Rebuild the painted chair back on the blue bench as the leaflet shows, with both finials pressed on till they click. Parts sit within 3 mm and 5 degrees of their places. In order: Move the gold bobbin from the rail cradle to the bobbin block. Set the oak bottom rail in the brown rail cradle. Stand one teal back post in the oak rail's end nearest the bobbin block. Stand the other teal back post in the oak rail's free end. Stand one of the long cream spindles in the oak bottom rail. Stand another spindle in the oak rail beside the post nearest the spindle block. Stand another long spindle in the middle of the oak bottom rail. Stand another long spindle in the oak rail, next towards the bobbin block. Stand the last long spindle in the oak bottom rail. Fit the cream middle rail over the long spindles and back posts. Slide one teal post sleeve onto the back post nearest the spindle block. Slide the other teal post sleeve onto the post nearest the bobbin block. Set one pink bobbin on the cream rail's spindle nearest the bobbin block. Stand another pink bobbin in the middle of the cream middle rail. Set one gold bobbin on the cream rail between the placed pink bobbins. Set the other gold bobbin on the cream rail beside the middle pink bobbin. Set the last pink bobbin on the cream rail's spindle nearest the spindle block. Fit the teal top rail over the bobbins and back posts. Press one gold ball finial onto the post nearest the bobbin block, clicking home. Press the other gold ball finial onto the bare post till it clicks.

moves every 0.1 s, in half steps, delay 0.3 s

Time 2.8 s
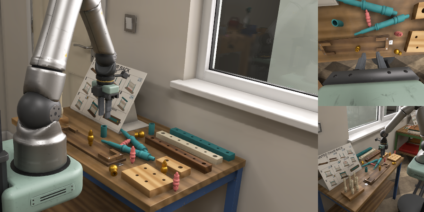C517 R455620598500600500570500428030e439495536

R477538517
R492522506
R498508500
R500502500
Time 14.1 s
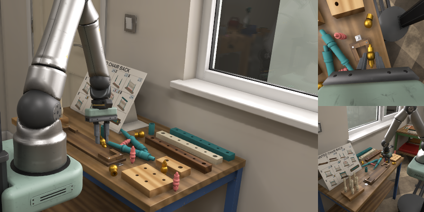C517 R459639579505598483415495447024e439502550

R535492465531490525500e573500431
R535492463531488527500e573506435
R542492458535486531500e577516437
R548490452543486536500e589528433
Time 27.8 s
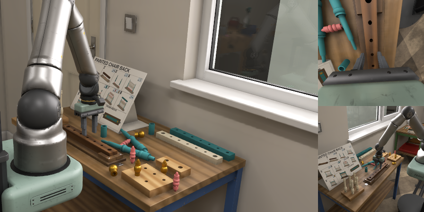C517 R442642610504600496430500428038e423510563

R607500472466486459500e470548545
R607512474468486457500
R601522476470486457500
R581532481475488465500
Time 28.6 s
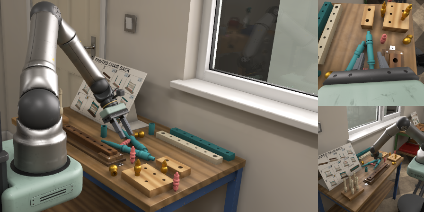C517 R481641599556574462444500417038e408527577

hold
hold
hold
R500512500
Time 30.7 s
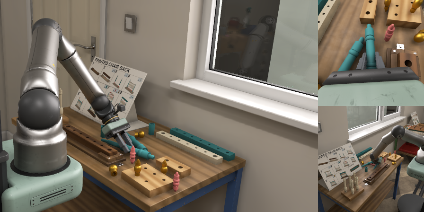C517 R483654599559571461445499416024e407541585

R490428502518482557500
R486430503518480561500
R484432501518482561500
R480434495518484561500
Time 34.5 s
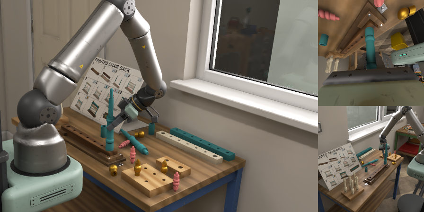C517 R462626585429570500500500400024e471511543

hold
hold
R504496500
R510490500
R518482501
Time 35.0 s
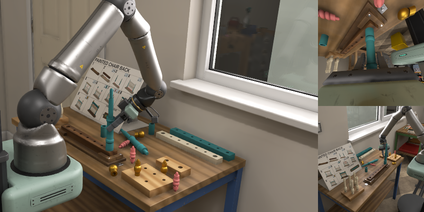C517 R462626585429570500500500400034e472512543

R532470499
R546460504498506494503
R561460514495520478500
R565470529489532466500
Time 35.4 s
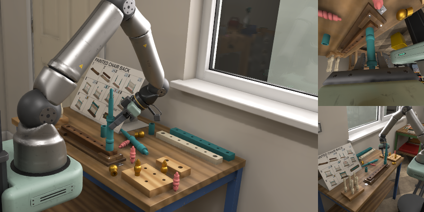C517 R465623585429570500500500400034e471511543

R556494542482538459500
R546516550478538457500
R534530551476538455500
R526538549474538455500
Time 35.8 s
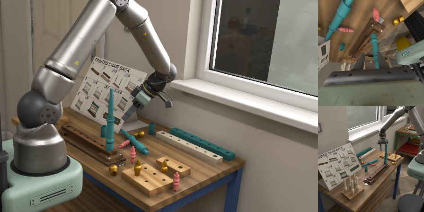C517 R479616590444582507482495402037e466506539

R520544549474536455500
R516548545474536455500
R512550543474536453500
R510550542474538455500
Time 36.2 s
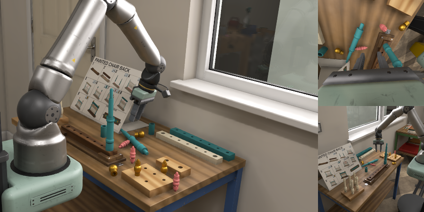C517 R486623601475597501452488413037e457506547

R508552540474538457500
R505554534472538461500
R501554530473534467500
R499550522479526477500
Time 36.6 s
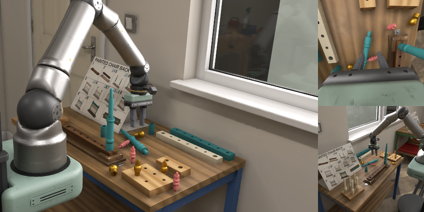C517 R489633610506598484426493433037e444514564

R500536508488514490500
R500520500
R500508498
hold
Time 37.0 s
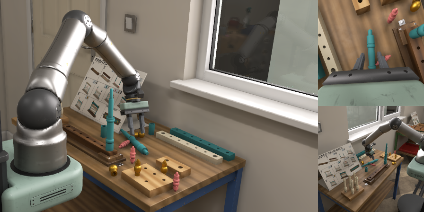C517 R489644616519591464412500452037e433532582

hold
hold
R500510500
R500522500
R500536502
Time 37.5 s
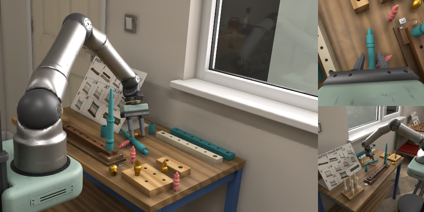C517 R489646616520591463412500453037e433535583

R500542502
R500538500
R500526498
R500514500
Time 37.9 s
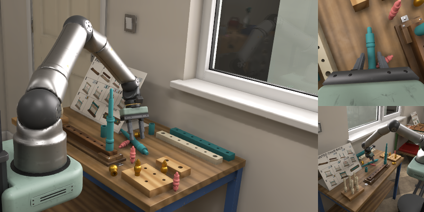C517 R489650616519591463412500453037e433538585

R500504500502500500463
hold
R500500500500500500500
hold
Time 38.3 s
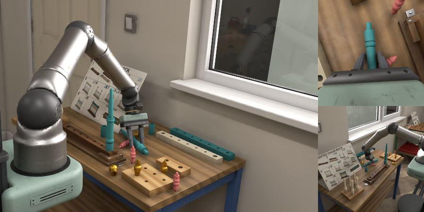C517 R489656616519591463412500453037e434542587

R500498500
R500490498494500496500
R502480496488500494500
R510478492488500494500
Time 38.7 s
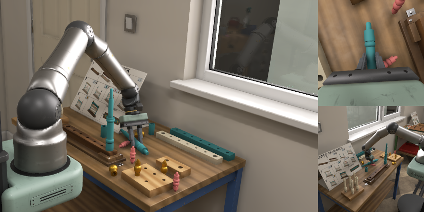C517 R489656616520591463412500453024e434542587

R517482485490500496500
R519488481
R521488481
R515486487502500500500
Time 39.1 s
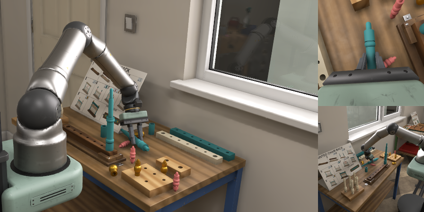C517 R490653615523588458412500453024e432542587

R502482496
R492468500502498502500
R482454501506496506500
R454446508519488517500
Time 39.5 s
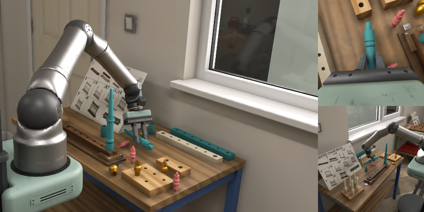C517 R494650611523587456412500453024e433540586

R423448515533480527500
R407454522539476538500
R403462526538474544500
R405466530538474548500
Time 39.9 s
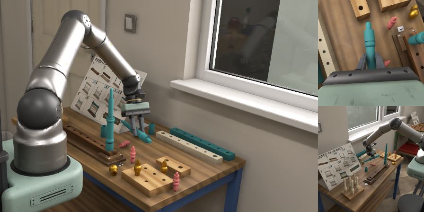C517 R489641612520591464414498448024e432530580

R403464534538476550500
R402462538536478549500
R402462538538478552500
R402462540538478552500
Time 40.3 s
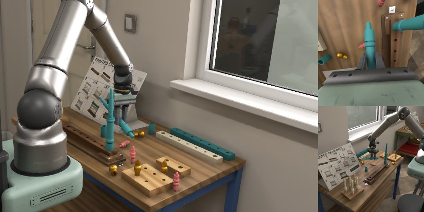C517 R468632617494600494428492431024e438512564

R404462540538478552500
R400464540538476552500
R400468536536476551500
R399476534532476551500e571556523
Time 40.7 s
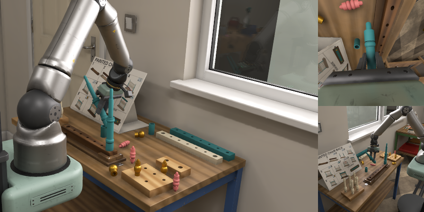C517 R447624625458589517445490417024e450508555

R401488532530476551500e569572539
R419510527520482539500e550574544
R439530518511490522500e530564541
R468528509506496512500e515542527
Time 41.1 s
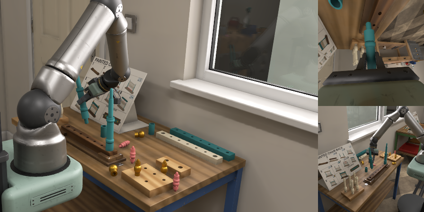C517 R424617633426562526464496407024e463515556

R490520502e508522512
R500510500
hold
hold
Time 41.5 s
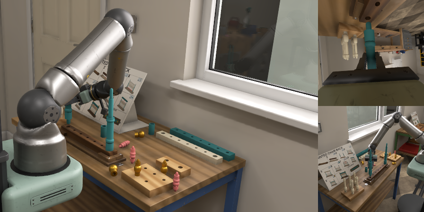C517 R411621637413542524473500404024e470528565

hold
R500502500
R500508500
R502510500
R502510500
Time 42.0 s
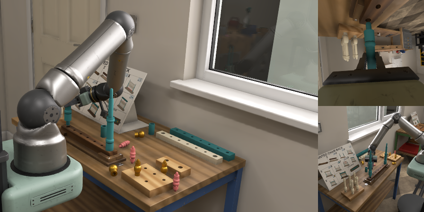C517 R411623637413542524473500404024e471529565

R500510500
R500510500
R500510500
R500510500
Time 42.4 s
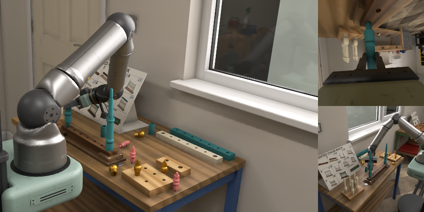C517 R411625637413542524473500404024e471531566

R500510500
R500510500
R500510500
R500510500
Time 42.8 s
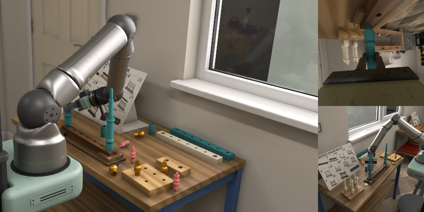C517 R411627638413542524473500404024e472532567

R500510500
R500510500
R500508500
hold
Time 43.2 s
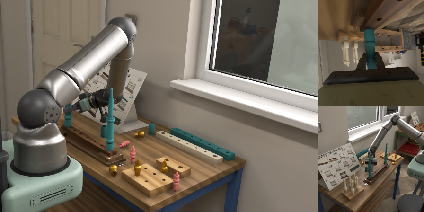C517 R411629638413542524473500404024e472534568

hold
R500502500500500500510
hold
hold
hold
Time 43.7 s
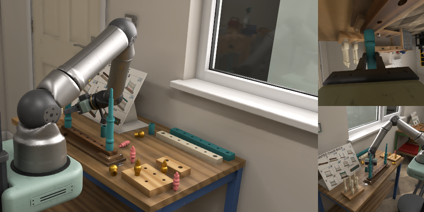C517 R411631638413542524473500404024e473535568

R502498500
R510494496
R524488493
R540480490
R554472496498500494495
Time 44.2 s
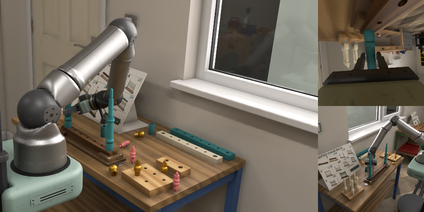C517 R411631638413542524473500404034e473535568

R561462518495498480500
R554458544489498464500
R527458569486498451500
R499460584484498443500
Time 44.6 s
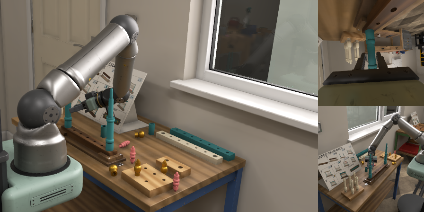C517 R419627636413544524473500404029e474531564

R467468585484498439500
R441474576484500437500
R425478567486500439500
R420482559486502439500
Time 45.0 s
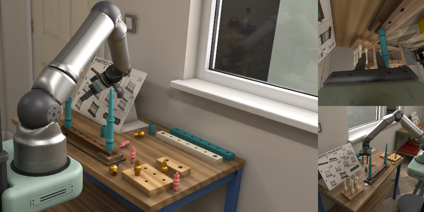C517 R427618649433572517475499403029e456522567

R418488555486502441500
R416490549488502447500
R426496537494500462500
R445500526497500480500
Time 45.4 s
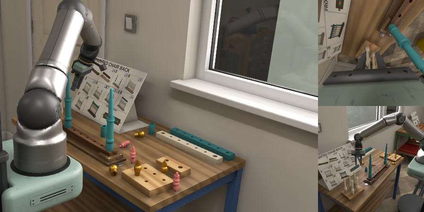C517 R413612664471596506474499403029e427524576

R471506513
R490512506500500498500
hold
hold
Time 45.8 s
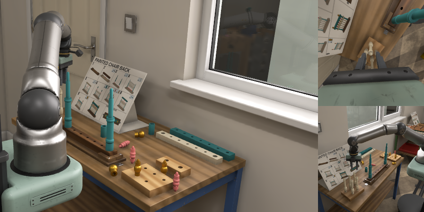C517 R397611673499600500474500404029e408538584

hold
R500510500
R500522500
R500534500
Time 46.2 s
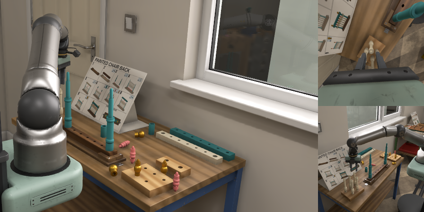C517 R396612673500600500474500404029e407540584

R500540500
R500538500
R500528500
R500512500
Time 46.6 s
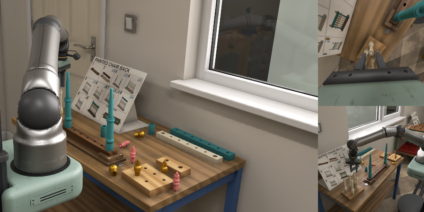C517 R396617673500600500474500404029e407541585

R500504500500500500471
R500500500
hold
hold
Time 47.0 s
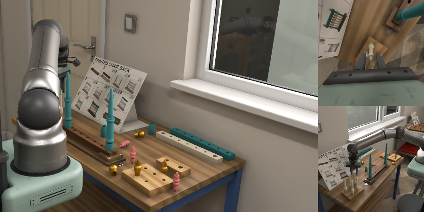C517 R396623673500600500474500404029e407543586

hold
R500494500
R500486500
R500472500
R502462500
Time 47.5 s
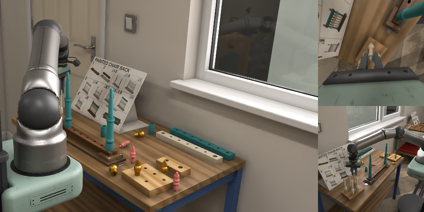C517 R396623673500600500474500404017e407543586

R510450492500498500500
R523444483500494500500
R545446464498482500500
R566454447498470498500
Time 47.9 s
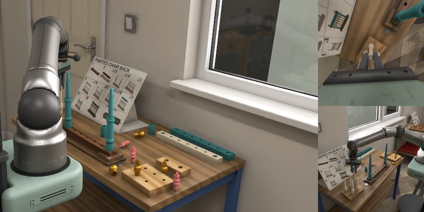C517 R397616673500600500474500403017e407541585

R579464435498464498500
R579476427496462498500
R577486423496462498500
R571492419498462500500
